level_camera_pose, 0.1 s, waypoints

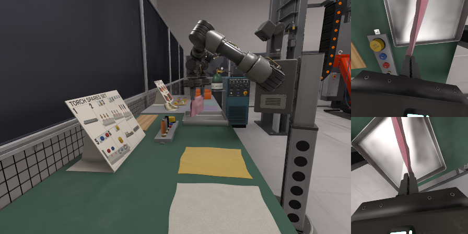R 193 165 1395, 0 100 -1, -90 0 44, 2. L 108 164 1218, 0 100 0, 90 0 -43, 2. Base. Camera 349, -1 23 97, 100 3 0
R548541599500600499410500544002 L527541555500600500590500457002 B500500500

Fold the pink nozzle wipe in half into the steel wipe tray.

R539541610500600499406501534000 L526541562500600500596500474000 B501500500
